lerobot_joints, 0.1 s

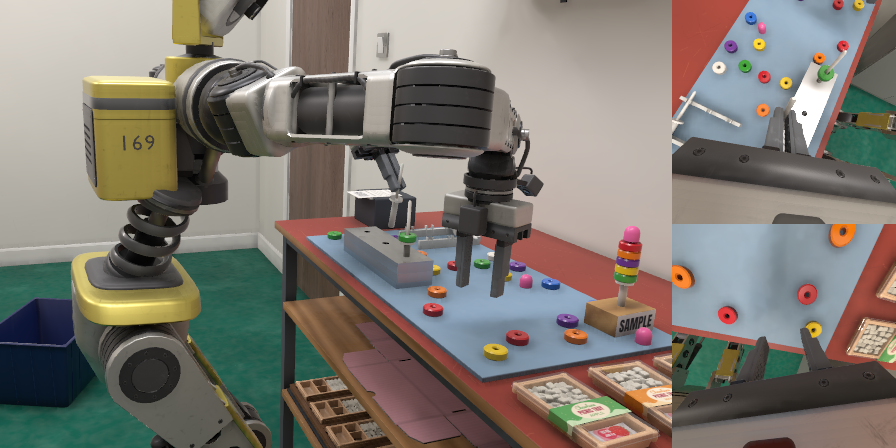R joints 115 76 -121 123 91 -81 24, 348 -321 93, 0 0 -100, 36 -93 0, 44. L joints 91 48 -91 113 98 -54 -17, 433 54 157, 15 -58 -80, -98 -18 -6, 5. Torso joints 366. Base. Camera -208 -993 386, 43 87 -25, 90 -43 4
{"right_j1.pos": 114.9, "right_j2.pos": 76.3, "right_j3.pos": -121.4, "right_j4.pos": 122.9, "right_j5.pos": 91.1, "right_j6.pos": -81.0, "right_j7.pos": 23.8, "right_grip.pos": 40, "left_j1.pos": 91.5, "left_j2.pos": 47.6, "left_j3.pos": -90.7, "left_j4.pos": 113.5, "left_j5.pos": 97.8, "left_j6.pos": -53.8, "left_j7.pos": -17.0, "left_grip.pos": 4, "t1.pos": 365.5, "forward.pos": 0.0, "left.pos": 0.0, "turn_left.pos": 0.0}

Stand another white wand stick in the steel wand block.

{"right_j1.pos": 112.9, "right_j2.pos": 81.9, "right_j3.pos": -122.3, "right_j4.pos": 120.7, "right_j5.pos": 88.0, "right_j6.pos": -80.3, "right_j7.pos": 17.0, "right_grip.pos": 40, "left_j1.pos": 87.5, "left_j2.pos": 52.2, "left_j3.pos": -88.5, "left_j4.pos": 118.4, "left_j5.pos": 99.8, "left_j6.pos": -47.2, "left_j7.pos": -18.0, "left_grip.pos": 0, "t1.pos": 365.5, "forward.pos": 0.0, "left.pos": 0.0, "turn_left.pos": 0.0}
